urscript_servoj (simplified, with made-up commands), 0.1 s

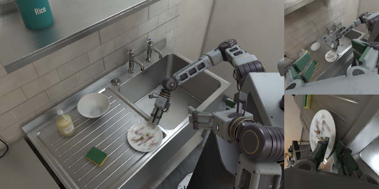R joints -24 71 -4 119 -81 38 35, 453 -277 311, 36 65 -67, -32 -58 -75, 26. L joints 76 47 -19 134 -68 84 18, 320 64 859, 24 -80 -55, -96 -28 -1, 112. Torso joints 452. Camera 523 494 1414, 0 -66 -75, -100 -1 1
right: servoj([-0.4261, 1.2320, -0.0612, 2.0711, -1.4157, 0.6630, 0.6053])
right: rq_move(196)
left: servoj([1.3331, 0.8171, -0.3397, 2.3385, -1.1919, 1.4697, 0.3076])
left: rq_move(0)
set_torso([0.452])

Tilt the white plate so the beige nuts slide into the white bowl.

right: servoj([-0.3285, 1.2083, -0.1516, 2.0642, -1.4710, 0.6695, 0.6537])
left: servoj([1.3321, 0.8169, -0.3404, 2.3371, -1.1926, 1.4697, 0.3059])
